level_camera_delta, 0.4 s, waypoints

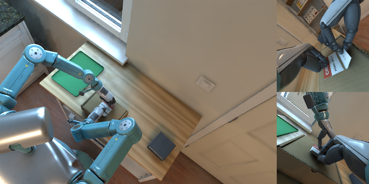R -58 1218 421, 19 90 39, 60 -42 68, 0, tips 16 39 124, 20 50 125, 4 52 125. L -10 1229 481, 18 98 -10, -86 21 46, 0, tips 14 -44 122, 22 -50 125, 4 -48 124. Base. Camera 1318, 12 90 42, 99 -13 0

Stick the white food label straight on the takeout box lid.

R501501500500500500503t500497500i500504500m500504500 L500503500500500500500t502486494i498511495m501504498 B500500500
